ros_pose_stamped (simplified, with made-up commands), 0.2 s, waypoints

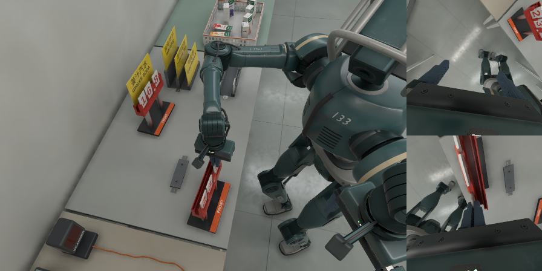R 444 -18 1054, -2 -2 -100, 82 -57 0, 3. L 297 339 1308, 0 0 -100, 0 -100 0, 110. Base. Camera 546 397 1822, -10 -57 -82, -96 26 -7
right_pose: {position: {x: 0.4443, y: -0.0180, z: 1.0543}, orientation: {x: 0.886, y: 0.463, z: -0.011, w: 0.004}}
right_gripper: {position: 0.0029}
left_pose: {position: {x: 0.2970, y: 0.3394, z: 1.3078}, orientation: {x: 1.000, y: 0.000, z: 0.000, w: 0.000}}
left_gripper: {position: 0.1100}
base: {forward: 0.0000, left: 0.0000, turn_left: 0.000}

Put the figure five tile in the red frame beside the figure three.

right_pose: {position: {x: 0.4444, y: -0.0180, z: 1.0483}, orientation: {x: 0.886, y: 0.463, z: -0.011, w: 0.004}}
right_gripper: {position: 0.0179}
left_pose: {position: {x: 0.2970, y: 0.3394, z: 1.3079}, orientation: {x: 1.000, y: 0.000, z: 0.000, w: 0.000}}
